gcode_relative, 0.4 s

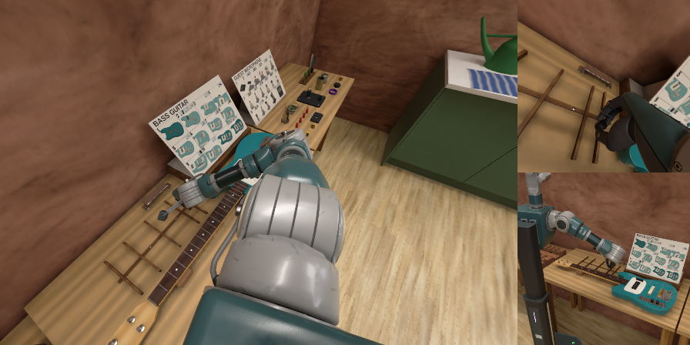R 445 -347 71, 0 0 -100, 89 -46 0, 11, tips 15 35 123, 24 61 125, 6 60 124, -9 41 57, -21 40 52. Base. Head -74 53. Camera 72 -77 770, 16 -58 -80, -96 -27 0

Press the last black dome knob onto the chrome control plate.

G91 G1 X-0.3 Y-89.1 Z21.1 A-0.3 B0.2 C-23.1 S0.0
M100 (middle) 0.1 -1.0 0.1
M100 (ring) -0.9 0.7 -0.4
M100 (little) -0.4 1.0 -0.7
